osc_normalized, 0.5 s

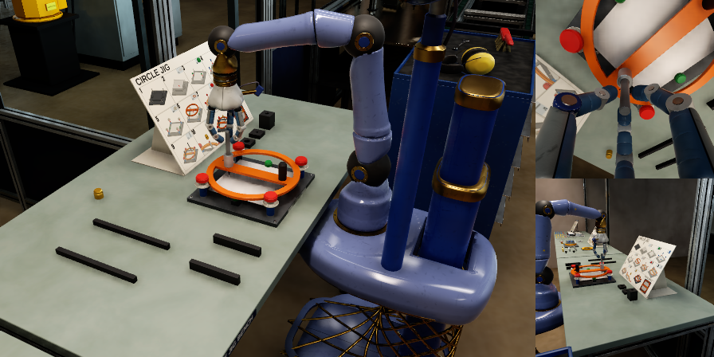R 416 112 145, 0 -1 -100, -31 95 -1, 21, tips 0 -18 147, 16 9 147, -16 9 147. Base. Camera -186 1125 747, 37 -77 -53, -90 -43 0

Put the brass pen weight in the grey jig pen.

[0.191, -0.002, 0.240, 0.000, 0.000, 0.000, 0.70, 0.000, 0.000, 0.000, 0.000, 0.000, 0.000, 0.000, 0.000, 0.000, 0.000, 0.000, 0.000]
